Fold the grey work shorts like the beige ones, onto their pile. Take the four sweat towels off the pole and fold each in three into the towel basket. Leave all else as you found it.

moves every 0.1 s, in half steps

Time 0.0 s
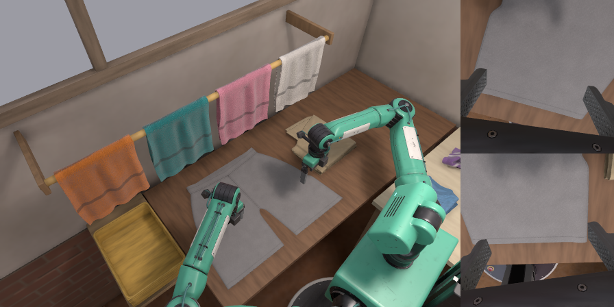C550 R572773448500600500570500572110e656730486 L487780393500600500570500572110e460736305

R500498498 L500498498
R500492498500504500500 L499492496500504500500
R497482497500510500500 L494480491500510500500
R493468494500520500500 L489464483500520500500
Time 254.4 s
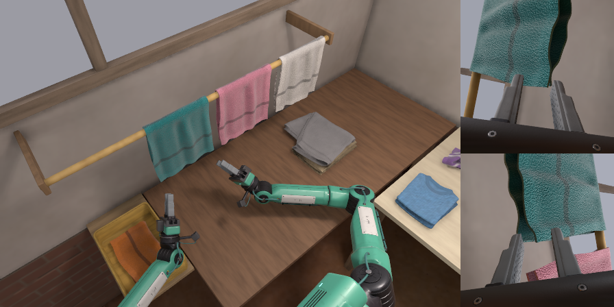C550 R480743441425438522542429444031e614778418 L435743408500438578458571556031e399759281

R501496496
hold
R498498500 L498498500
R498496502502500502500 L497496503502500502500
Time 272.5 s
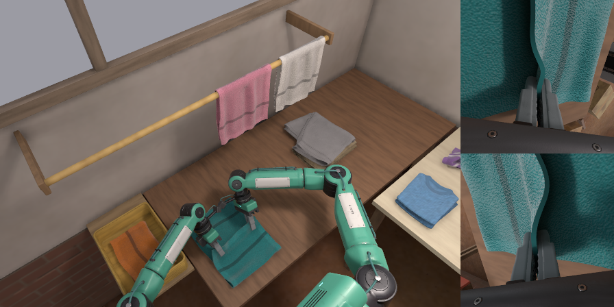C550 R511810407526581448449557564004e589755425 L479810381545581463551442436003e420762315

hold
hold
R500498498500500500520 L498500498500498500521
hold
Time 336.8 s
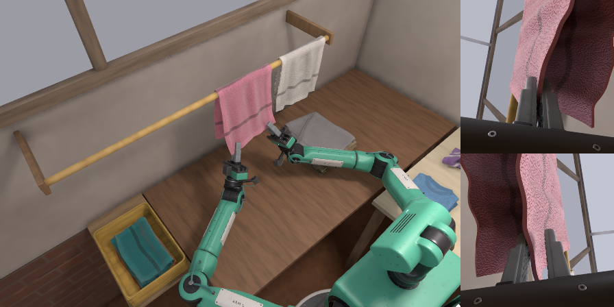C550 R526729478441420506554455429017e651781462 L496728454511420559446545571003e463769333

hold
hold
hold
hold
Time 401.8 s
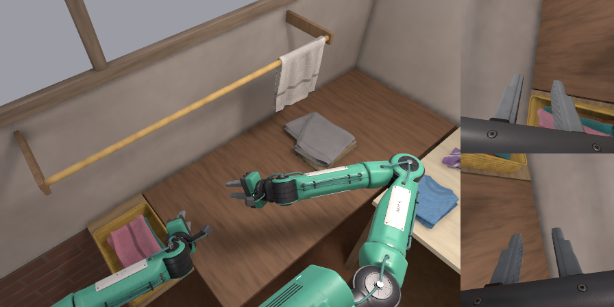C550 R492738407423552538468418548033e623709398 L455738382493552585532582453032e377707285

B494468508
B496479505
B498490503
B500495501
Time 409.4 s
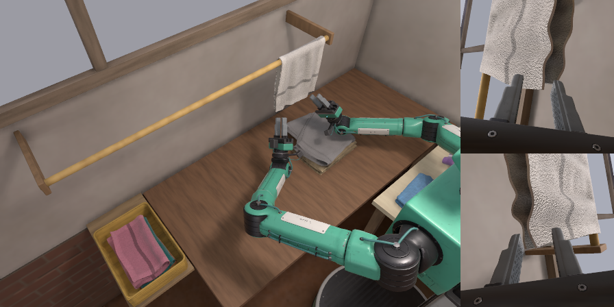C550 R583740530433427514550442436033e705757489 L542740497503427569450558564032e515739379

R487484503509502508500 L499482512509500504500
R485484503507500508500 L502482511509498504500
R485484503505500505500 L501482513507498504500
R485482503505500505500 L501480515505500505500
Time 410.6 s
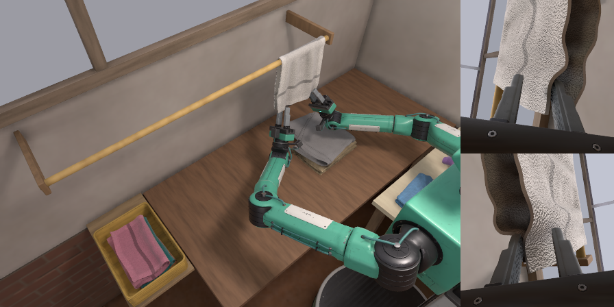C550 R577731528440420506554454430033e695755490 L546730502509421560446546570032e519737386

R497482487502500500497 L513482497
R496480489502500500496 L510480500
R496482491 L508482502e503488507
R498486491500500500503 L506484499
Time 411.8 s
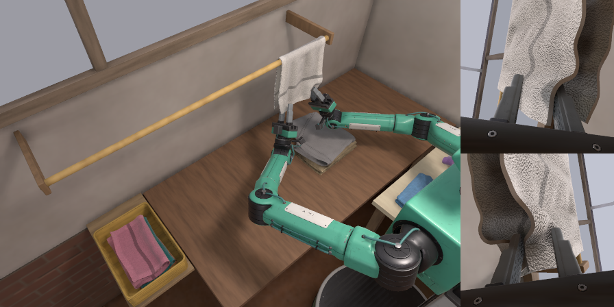C550 R576727526440420506554454429032e695754491 L548726502510420560445546570032e518734387

hold
hold
hold
hold
hold
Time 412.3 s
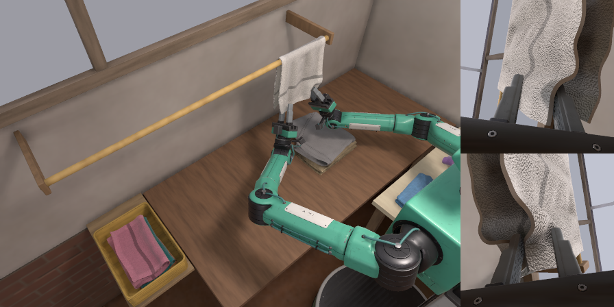C550 R576727526440420506554454429032e695754491 L548726502510420560445546570032e518734387

L498498500500500500468
L498500502
L498502502
L498502502500500498500
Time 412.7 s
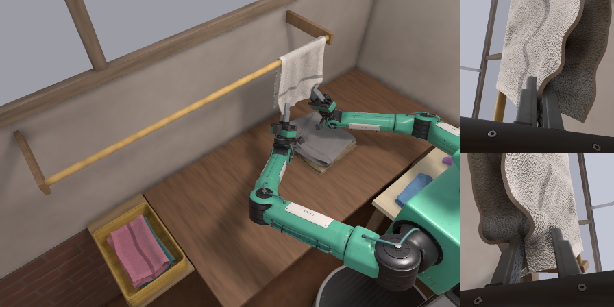C550 R576727526440420506554454429032e695754491 L547727503510420560445546570003e519734387

L495500503
L495500503
L498500500502500500500
R503498497
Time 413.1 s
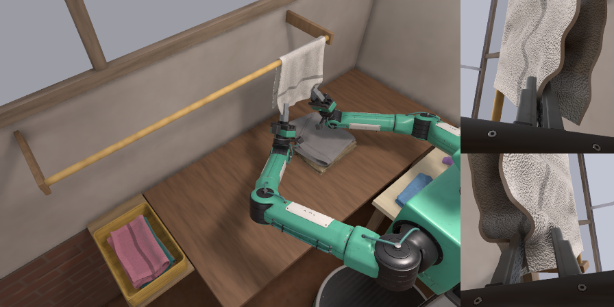C550 R576727526440420506554454429032e695754491 L546727504509420559446546571003e520735388

R508500490 L509496488
R514502481 L515494479
R516504475 L518494475
R516506475 L518494475
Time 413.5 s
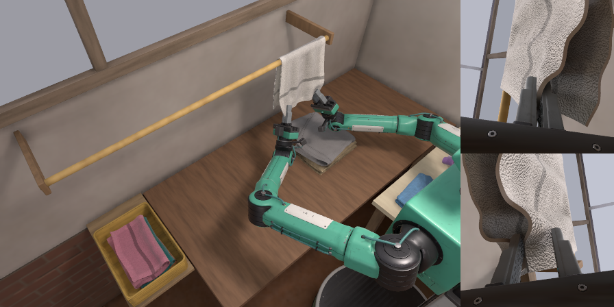C550 R579728522440420506554454429032e698755490 L549727500509420559446546570003e518735386

R517506477 L516494475
R517504477 L516494475
R515504477 L518494475
R515504479 L518494475e493496492
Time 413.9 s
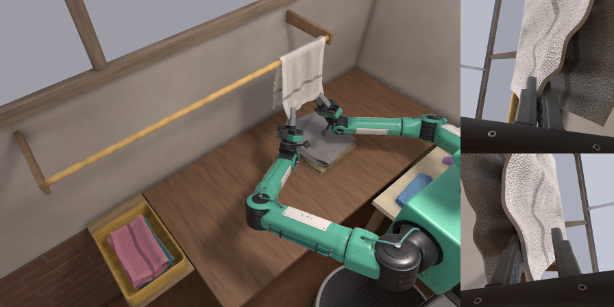C550 R582730518440420506554454429032e703757489 L553726496509420559446546570003e516735383

R510502484
R504500493 L504496493
hold
R500498498
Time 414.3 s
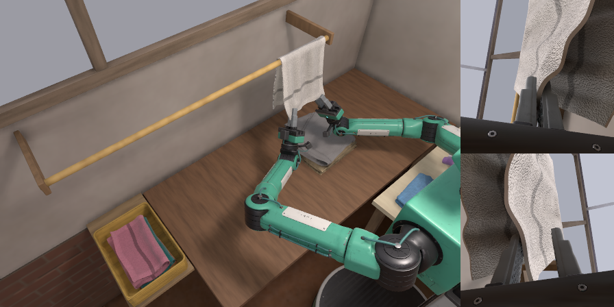C550 R583730517440420506554454429032e704757489 L553726494509420559446546571003e515735382

hold
hold
hold
hold
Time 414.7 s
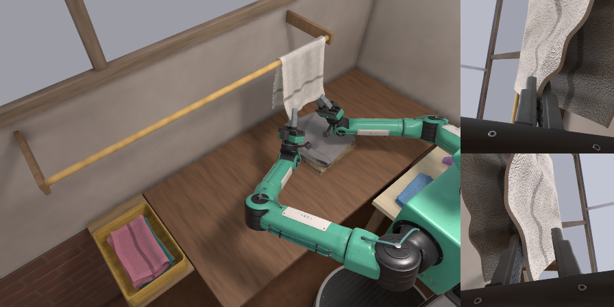C550 R583730517440420506554454429032e704757489 L554726494509420559446546571003e515735382

hold
hold
hold
hold
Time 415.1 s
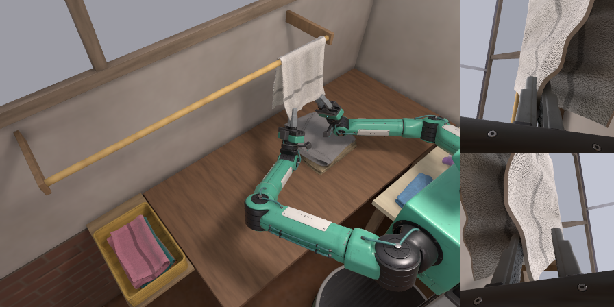C550 R583730517440420506554454429032e704757489 L554726494509420559446546571003e515735382

hold
hold
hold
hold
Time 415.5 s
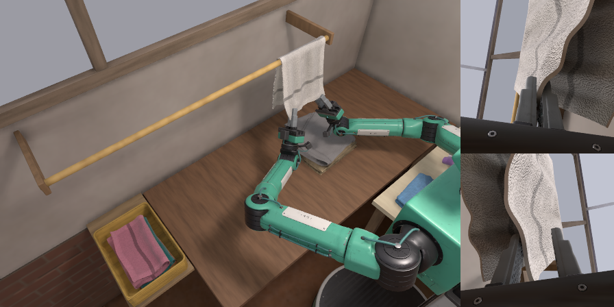C550 R583730517440420506554454429032e704757489 L554726494509420559446546571003e515735382

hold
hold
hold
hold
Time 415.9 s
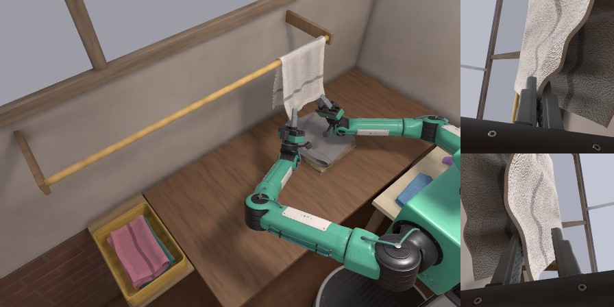C550 R583730517440420506554454429032e704757489 L554726494509420559446546571003e515735382

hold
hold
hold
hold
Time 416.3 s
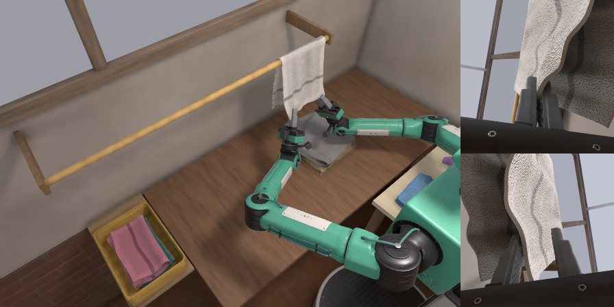C550 R583730517440420506554454429032e704757489 L554726494509420559446546571003e515735382

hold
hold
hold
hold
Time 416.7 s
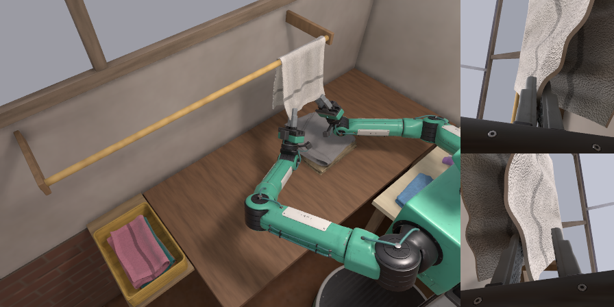C550 R583730517440420506554454429032e704757489 L554726494509420559446546571003e515735382

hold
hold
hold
R498492500500500500497
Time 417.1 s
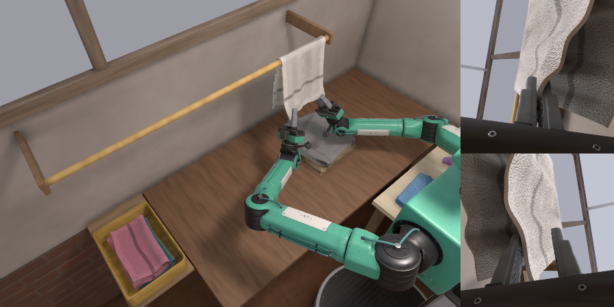C550 R583730517440420506554454429032e704757489 L554726494509420559446546571003e515735382

R498488502500500500497
R495486503
R495486503
R495484503
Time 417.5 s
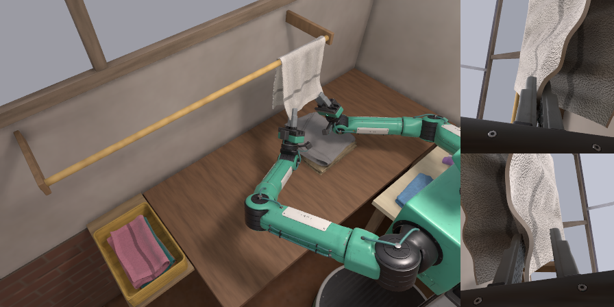C550 R582727518440420506554454429029e704756490 L554726494509420559446546571003e515735382

R497484503
R497486503
R497488503
R498492502
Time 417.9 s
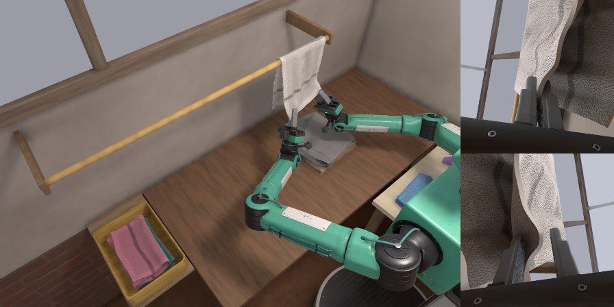C550 R581725520440420506554454429029e703755490 L554726494509420559446546571003e515735382

hold
hold
R501496496
hold
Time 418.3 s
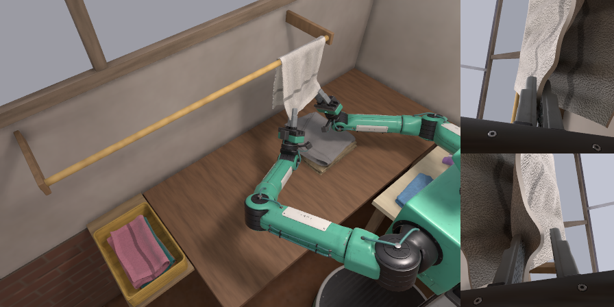C550 R581725520440420506554454429029e703755490 L554726494509420559446546571003e515735382

hold
hold
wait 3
R500498500503500503500
R498498502505500505500
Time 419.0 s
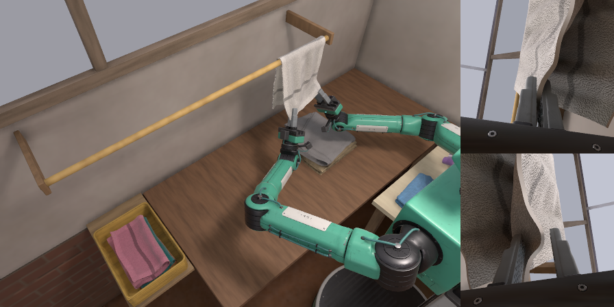C550 R581725520441420505554455429029e702755490 L554726494509420559446546571003e515735382

R495500503507500508500
R494500507507500508500
R494498507509500508500
R494498507509500508503
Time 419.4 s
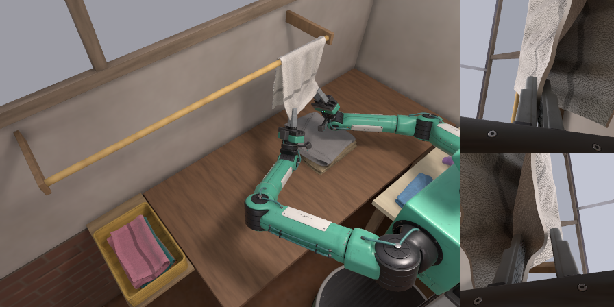C550 R580725522445416501557462427029e697755490 L554726494509420559446546571003e515735382

R495500505508500510500
R495500505508500510500
R494500507509502508500
R494500507509502508500
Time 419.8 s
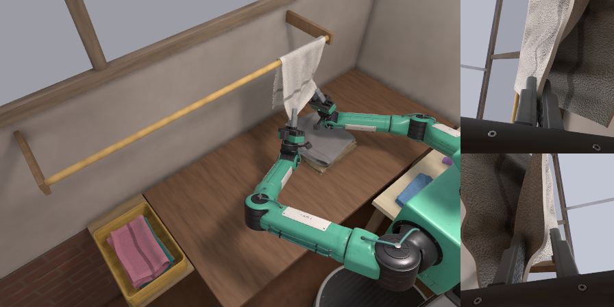C550 R578726523451413496559471424029e690755490 L553726494509420559446546571003e515735382

R497500505509500508500
R498498502505500505500
hold
hold
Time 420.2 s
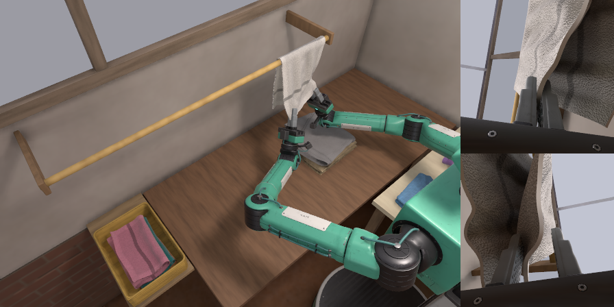C550 R578726525454411493559476423032e686755489 L553726494509420559446546571003e515735382

hold
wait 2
R498500502502500500468
R497502505
R495502505
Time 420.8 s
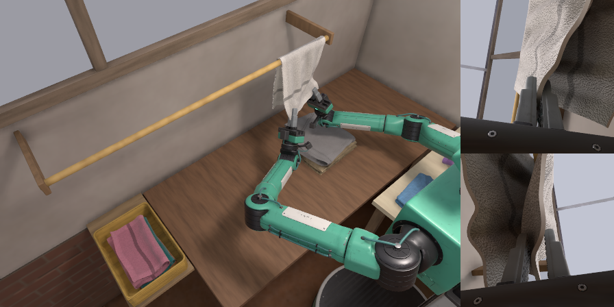C550 R577726525454411492559476423006e684755489 L553726494509420559446546571003e515735382

R495502505
R494500507
R495500505
hold
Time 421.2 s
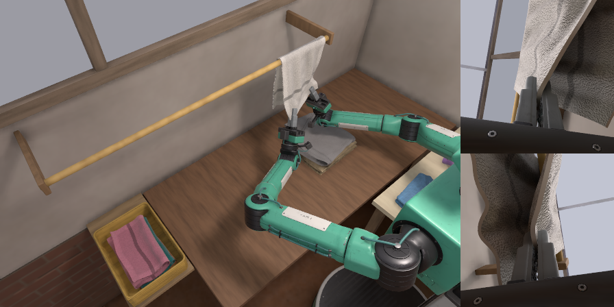C550 R576727527454411492559476423003e682755489 L554726494509420559446546571003e515735382

hold
hold
R502498498
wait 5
R502496498
hold
hold
hold
hold
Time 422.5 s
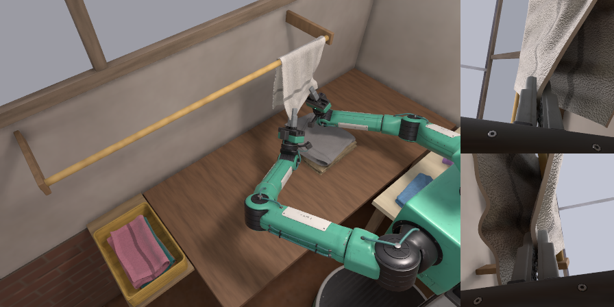C550 R576727527454411492559476423003e682755489 L554726494509420559446546571003e515735382

R509498488495500497500 L503498497498500498500
R517498477490500492500 L503498497495500497500
R527500467483498486500 L506496493493500494500
R533500458477498481500 L508494490491500492500
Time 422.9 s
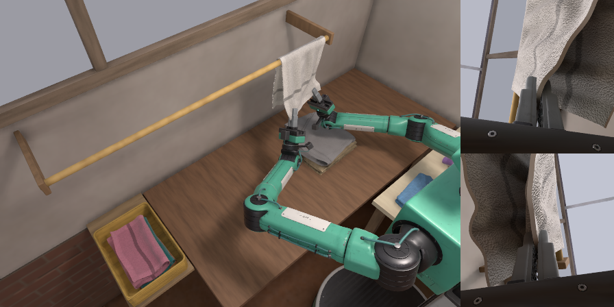C550 R579727524450414498558467425003e692756490 L554725494507421561447549569003e515735381

R534500454476500480500 L509494488490498492500
R534500454477500481500 L509492486490498492500
R532502456476498480500 L510490484490500490500
R532500458476498479500 L512488482488500489500
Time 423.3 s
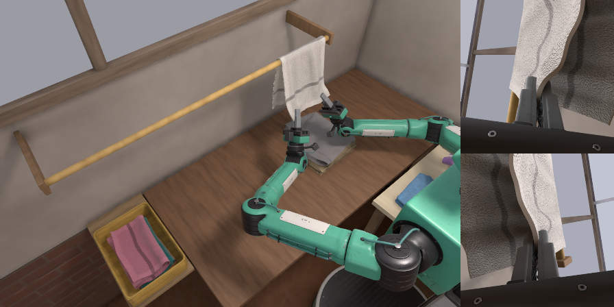C550 R586728515437423513552446433003e711758488 L556724492502426567450558565003e513735378

R532492458476500480500 L515484477484500488500
R532486458477500483500 L520480472479500483500e485490476
R532474458477500483500 L524474466477498481500e483484476
R531464460477500483500 L529468461477498481500e484482478
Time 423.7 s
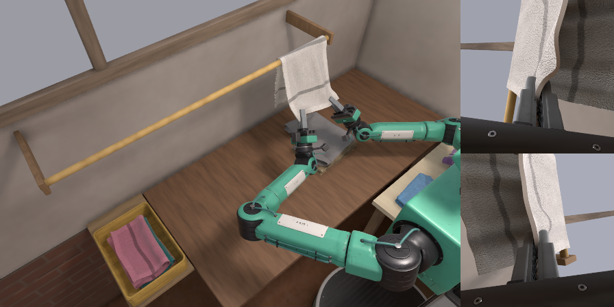C550 R593725506428436526543429444003e726758485 L560720486493436577457571555003e509732373

R529458461477500483500 L527464461477500483500
R526454463477500485500e539472500 L526460463477500481500
R524454466475500482500e533456509 L522458466477498481500
R520454472475500482500e527442516 L520460472477498481500
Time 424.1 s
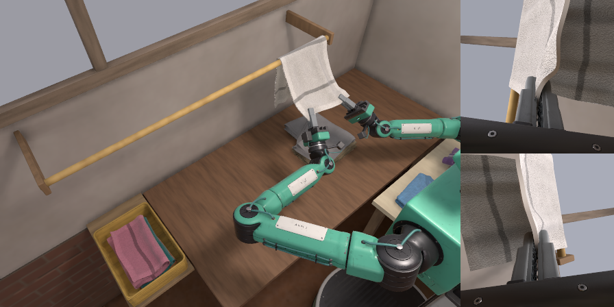C550 R599716499421451536533415458003e735752484 L565713479485452586467585542003e507728369

R518452475475500482500 L515458477476500480500
R517452479475502482500 L512456480476500480500
R514450481474502480500 L510454482476498480500
R512446482474500480500 L512452482474498480500e496442507
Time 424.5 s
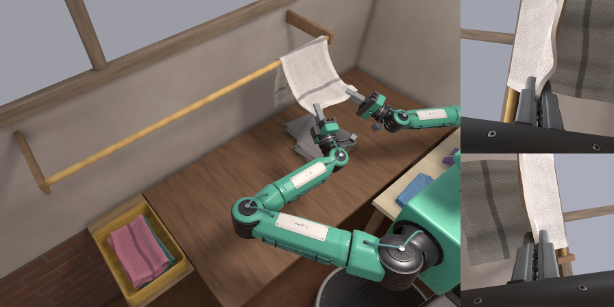C550 R602706495416469544521406474003e739737489 L568704475478470593480594526003e505720370

R512446482474500480500 L512452482474498480500e500438510
R514450481474500480500e499456512 L512454482473498482500e502440509
R515450479472500480500e502422511 L512456480474500480500e505442505
R515452477474500480500 L517458477476500480500
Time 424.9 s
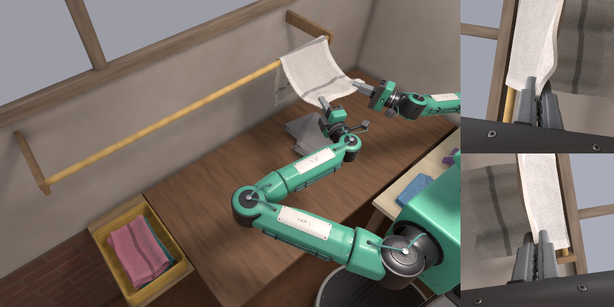C550 R605696491413490548507401493003e739722492 L571694472475491596494600507003e506706371

R520448472474502480500 L518460471476498480500
R523452468474502480500 L521462470474498480500
R524454466474502480500 L524464466474498480500
R524458464474500480500 L526468463473498482500
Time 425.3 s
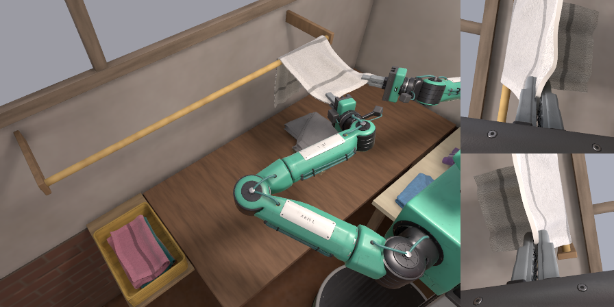C550 R610686486414512549492401511003e739706492 L575686466474513596509599489003e508695373

R525464458474500480500 L529474461475498482500
R528470457476500480500 L530480457477498483500
R528474455477500483500 L533484452477498483500
R528476453481500484500 L534486448479500485500e513464507
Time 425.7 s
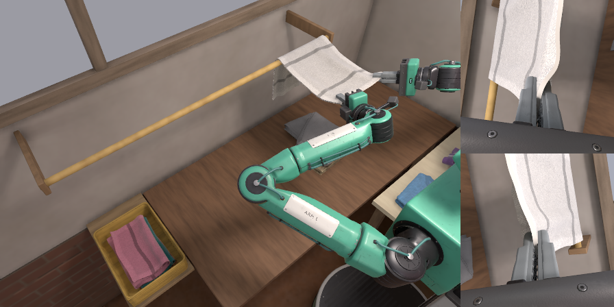C550 R616679477417532546479406528003e738696492 L582682457476532592521594473003e511687376

R529480449481500484500 L534488444479500485500
R530482447481500486500 L535492442481500486500
R524490456484500488500 L529496451484500486500
R517494467488498489500 L520500463488500491500
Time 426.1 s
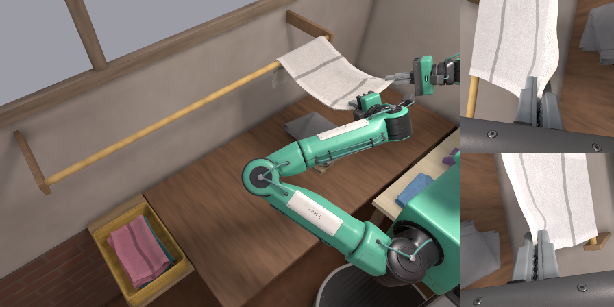C550 R622676468421546541470413539003e736689491 L589680446480546586530587461003e514680378

R508496481e499486496 L510500480
L504498493498500498500
hold
hold
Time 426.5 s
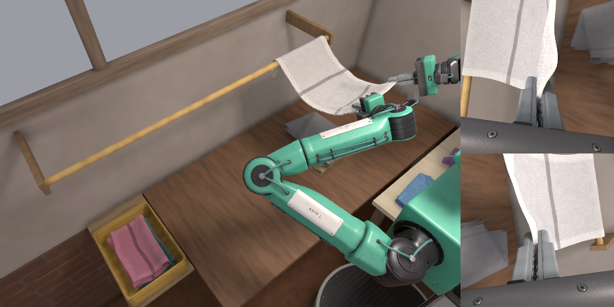C550 R623675466422549539467415542003e736687491 L591680444482549585532585458003e515680378

hold
hold
hold
R499500496
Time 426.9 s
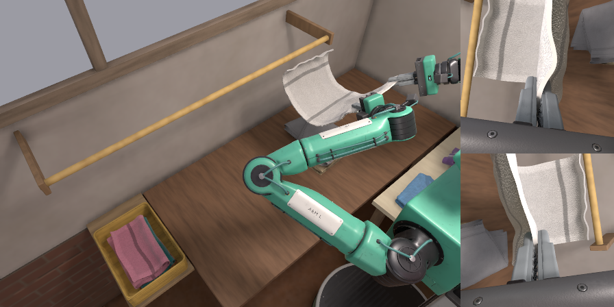C550 R623675466422549539468415541003e736687491 L591680444482549585532585458003e515680378

hold
hold
hold
hold
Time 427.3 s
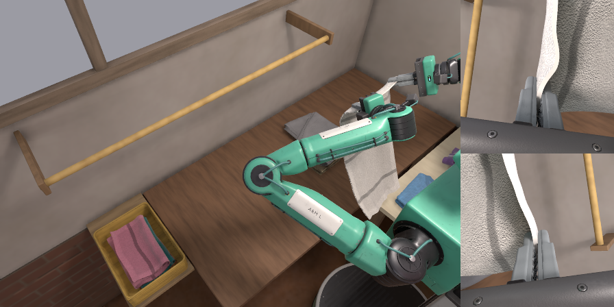C550 R623676466422549539467415541003e736687491 L591680444481549585532585458003e515680378

hold
hold
hold
hold
